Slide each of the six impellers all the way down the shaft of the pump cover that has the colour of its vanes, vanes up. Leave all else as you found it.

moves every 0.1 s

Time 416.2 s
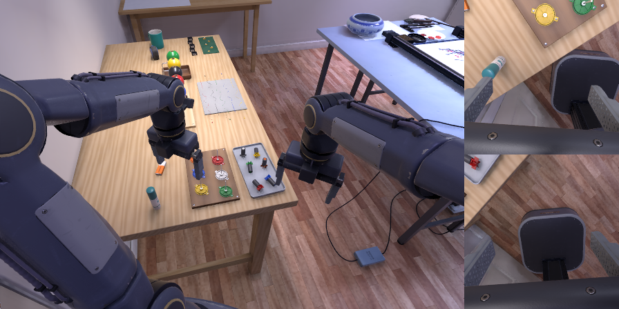C546 R541627339500600500590500456110e558541268 L464629358500600500590500456110e439536292

R500499499500500500460 L500499499500500500460
R502501502501499500460 L504501502501499500460
R503504507503496500460 L508504506502498499460
R507510517505492500500 L517510515503496498500
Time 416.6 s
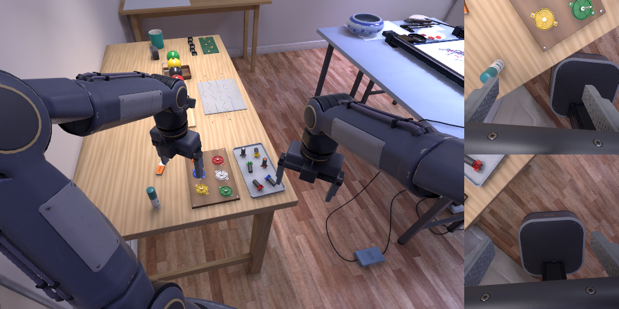C546 R542628342500600502591501459106e559542268 L466630361501600502591500458089e440537293

R510515528508489499500 L526515525505494498460
R512519536511486499460 L534520533507492497460
R513520538512484499460 L537522535508491496460
R513520539512484500460 L537522536508491496468
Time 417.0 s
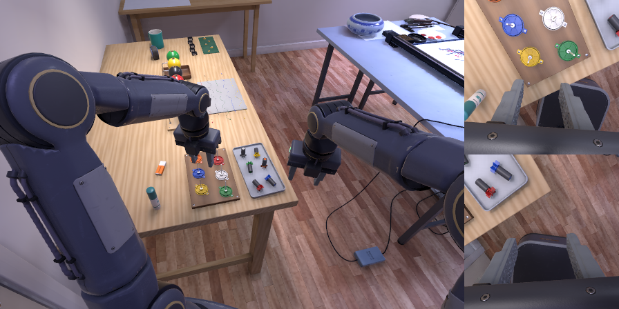C546 R547636356499599516598504479049e561546275 L480639374505599511595499468033e445540306

R513521540512483500473 L538522537508491497500
R513521540512483499500 L537522537508491497500
R513521541513483499500 L538523537508491496500
R513521541513484499500 L537523537508490496500
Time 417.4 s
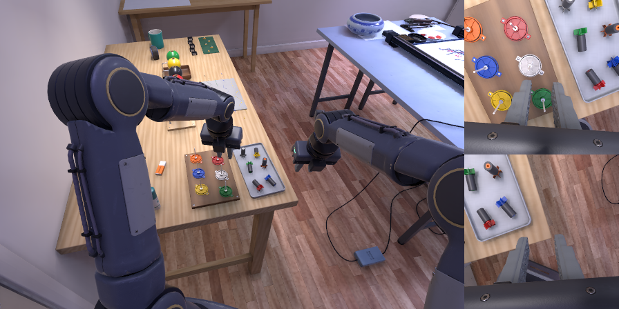C546 R551644371495595530600505501029e566554284 L493647388507598520598497479023e456546320

R513520539512484500500 L536522536508491496500
R513520538512484500500 L536521537508491496500
R513519538512484499500 L537522538508491496500
R510515531510487499500 L536521536508491497500
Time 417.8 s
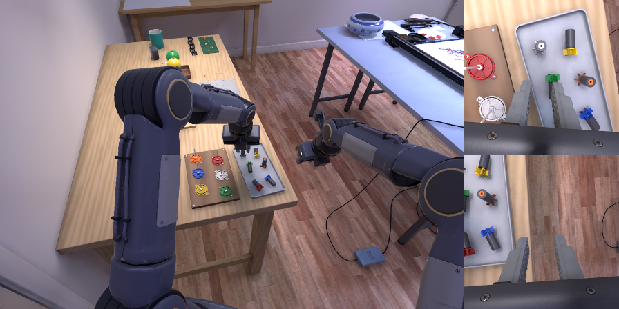C546 R557654390487589544596501526029e574566292 L510658405509594532600493493023e469555330

R507511522507491500500 L535521535508491497500
R503505510504496500500 L528516528507493497500
R501501503 L520511519505495497500
L509505510503497499500
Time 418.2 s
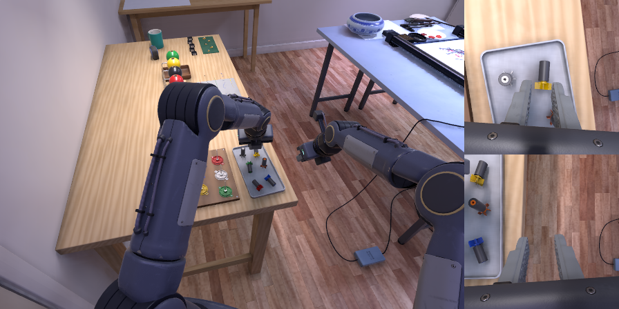C546 R558656394484587547595500532029e577572295 L520665415509591540599490502023e481565336

L504501504
L501499500501500500500
hold
hold
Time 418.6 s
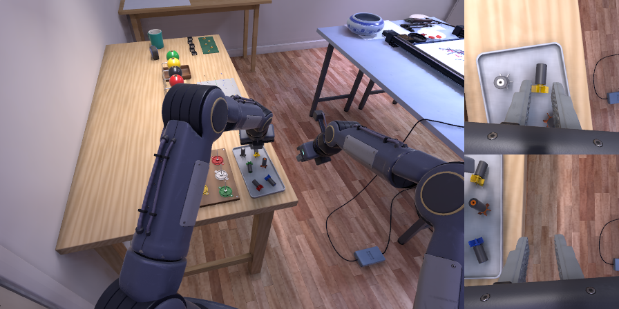C546 R558656394485587547595500532029e577572295 L521665416509591541599490502023e483566337

hold
hold
R500498498 L499498499
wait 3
L500502500
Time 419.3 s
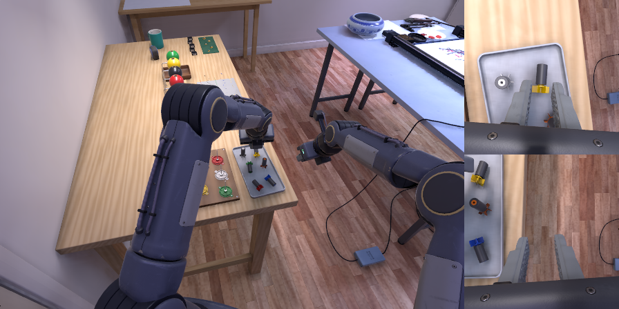C546 R558656394485587547595500532029e577572295 L521665416509591541599490502023e483566337

L501506502
L501512504
L502517506
L502519508
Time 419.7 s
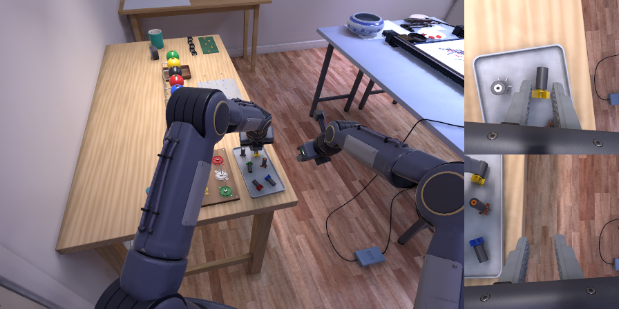C546 R558656394485587547595500532029e577572295 L521669418509591540599490502023e484570339

L502519508
L501514506
L501509503
L501503501
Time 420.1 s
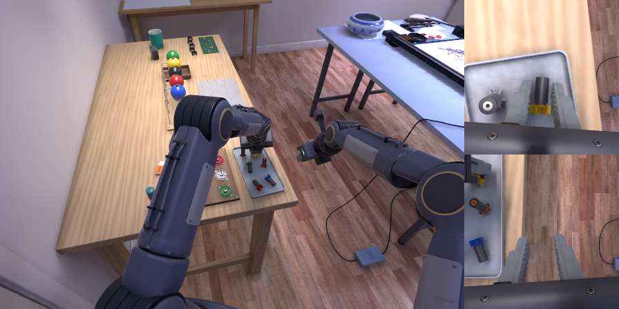C546 R558656393485587547595500532029e577572295 L522676421509591540599490502023e485576342

hold
hold
L500499499500500500477
hold
hold
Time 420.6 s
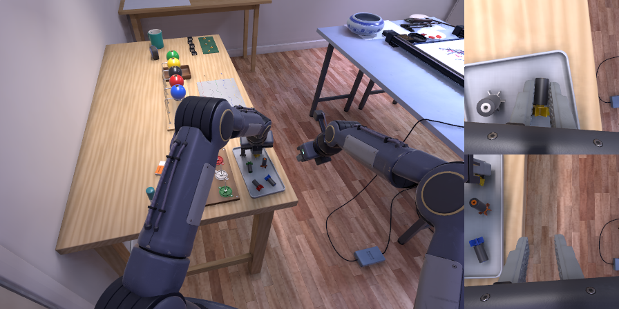C546 R558656394485587547595500532029e577572295 L522676421509591540599490502015e486576342

hold
hold
hold
L497488496498499499500
L493477493495497497500
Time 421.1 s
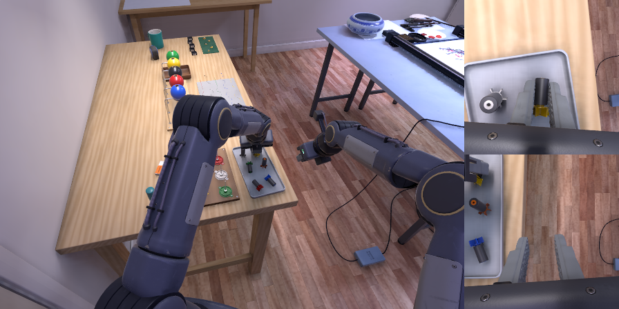C546 R558656393485587547595500532029e577572295 L522675420509591539599489502015e485575342

L488466488491495495500
R499500499 L483465483487494494500
R493501500 L480471480484492493500
R483504502500499500500 L479482479483492492500
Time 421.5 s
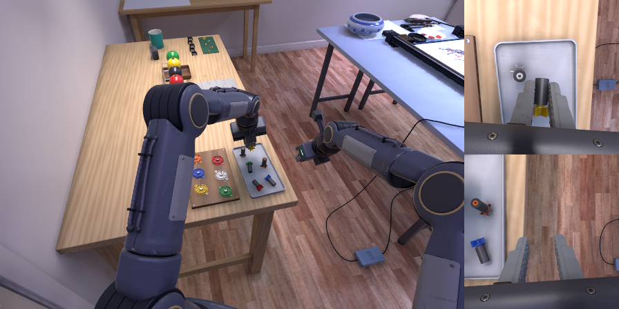C546 R556657394484587547595500532029e576572295 L514662414514596523597482516015e474568340

R468507505 L479489479483492492500
R457511507 L479490479483492492500
R449512508 L479489479482492492500
R451512508 L479490479482492492500
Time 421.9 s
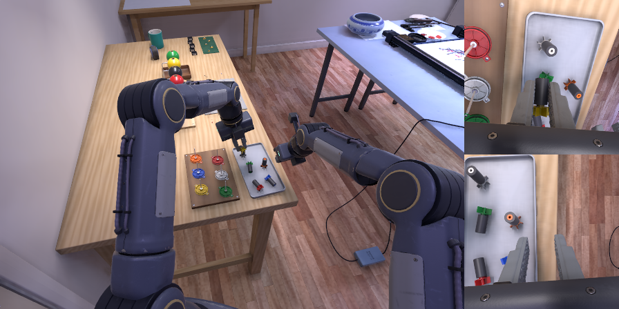C546 R541661397484587547595500532029e566576300 L507658407523597504593477529015e464567340

R461509506 L479490479483492492500
R477505503 L480489480483492492500
R490501500 L480489479483492493500
R496500499 L479490479483491493500
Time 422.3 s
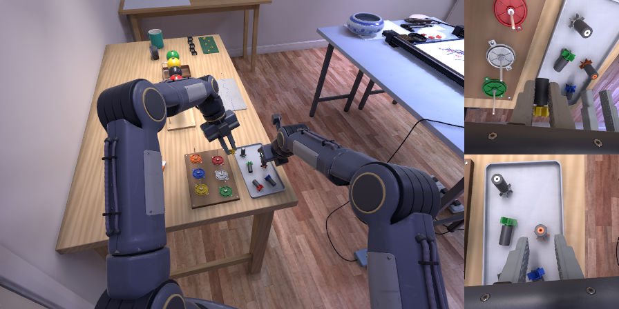C546 R529664399484587547595500532029e558579302 L497654398535592482585477548015e455567340

L479490479483491492500
L480489479483492492500
L479489479483492492500
L480489479483492492500e478509500
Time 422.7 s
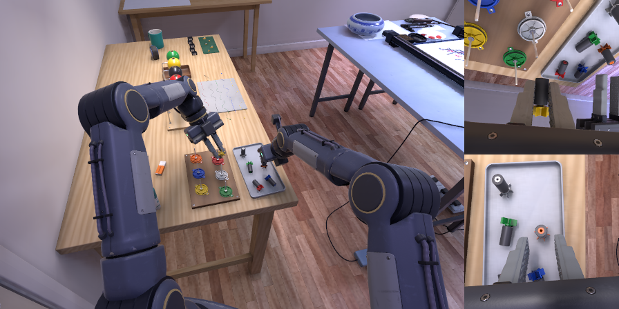C546 R529664399484587547595500532029e558579302 L488650390548581466576481563015e447569339

L480490479483492492500
L480490480483492492500
L480490479483492492500
L480492479483492493500
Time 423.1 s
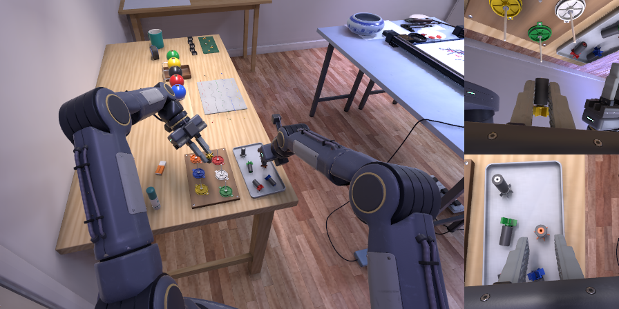C546 R530663399484587547595500532029e558579302 L480646382561565455566489575015e438571338

L481500481484493493500
L482509482485493493500
L487519486489495495500
L492523491494497497500
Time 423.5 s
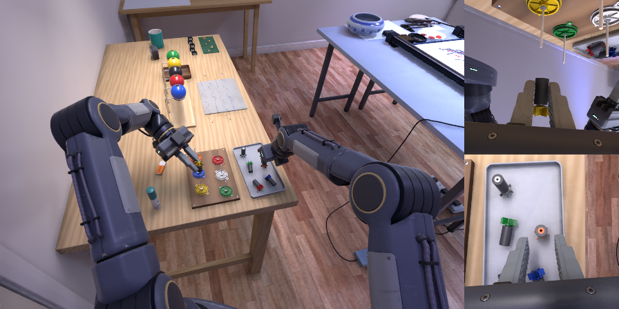C546 R530663399484587547595500532029e558579302 L474651376570551450559499581015e432576339

L497520495
L499513498
L501506499
L501502499500500500500
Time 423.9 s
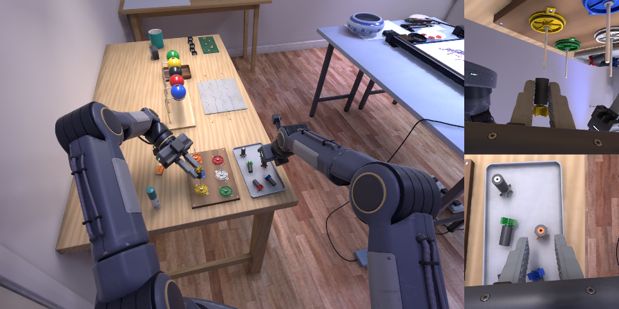C546 R530663399484587547595500532029e558579302 L473656375571550450558499581015e431581341

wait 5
L501499498
hold
hold
L501498499
L501499499
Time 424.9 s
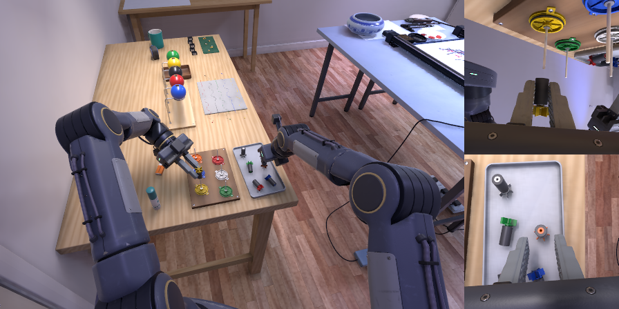C546 R530663399484587547595500532029e558579302 L473656375571549450558499581015e431581341

L501501500
L501503500
L500504499
L500505499
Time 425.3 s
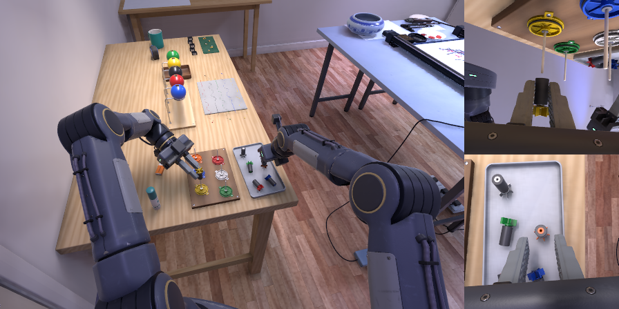C546 R530663399484587547595500532029e558579302 L473657375571549450558499581015e431582341

L500505499
L501505499
L501503498
L501502499
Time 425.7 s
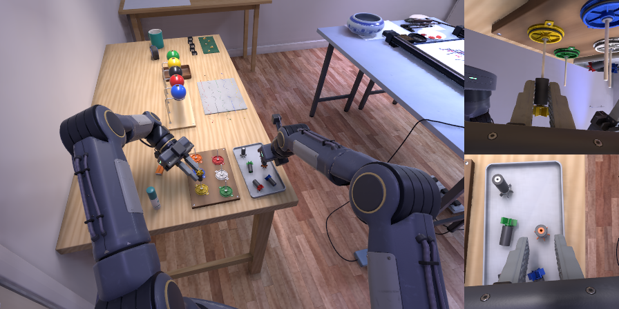C546 R530663399484587547595500532029e558579302 L473660376571549450558499581015e431583342

hold
hold
L501501499
L501504499
L501508499
